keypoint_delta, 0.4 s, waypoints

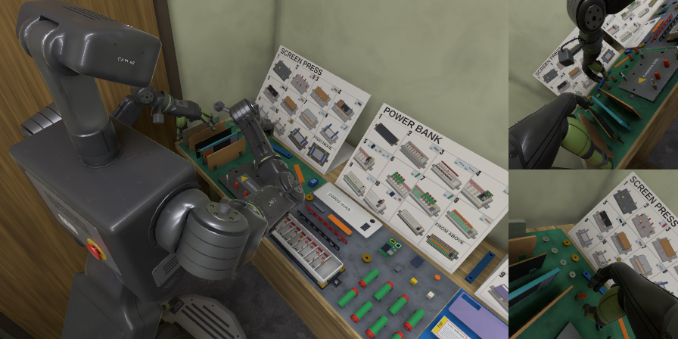R 19 791 902, 1 100 -1, 52 0 85, 30, tips 15 24 124, 24 69 125, 6 69 125, -10 40 65, -22 39 59. L -186 743 894, 13 99 10, -94 15 -31, 96, tips 15 12 123, 23 -106 124, 6 -106 125, -10 -40 66, -21 -39 60. Base. Camera 862, 1 72 70, 100 -1 0

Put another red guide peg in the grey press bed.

R504517507502500506498500498t500500500i500499500m500501500r500500499l501500500 L499500499502500500502499499t500500500i499500500m500500500r500500500l500500501 B501500500
